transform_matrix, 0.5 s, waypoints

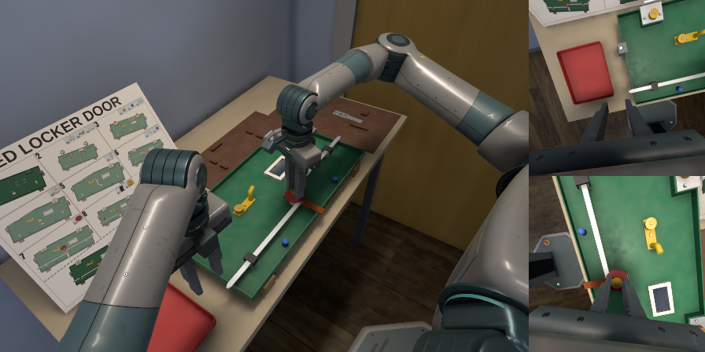R 529 -9 48, 0 0 -100, 96 -28 0, 25. L 477 333 128, 0 0 -100, 0 -100 0, 40. Camera 166 491 686, 50 -53 -69, -76 -65 -5
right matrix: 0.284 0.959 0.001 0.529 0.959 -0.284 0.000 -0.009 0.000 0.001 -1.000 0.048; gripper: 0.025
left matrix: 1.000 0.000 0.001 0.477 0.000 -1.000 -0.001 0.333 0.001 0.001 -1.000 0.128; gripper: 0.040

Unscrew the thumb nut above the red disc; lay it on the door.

right matrix: 0.443 0.897 -0.001 0.529 0.897 -0.443 -0.002 -0.009 -0.002 0.000 -1.000 0.048; gripper: 0.039
left matrix: 1.000 0.000 -0.002 0.477 0.000 -1.000 0.000 0.333 -0.002 0.000 -1.000 0.128
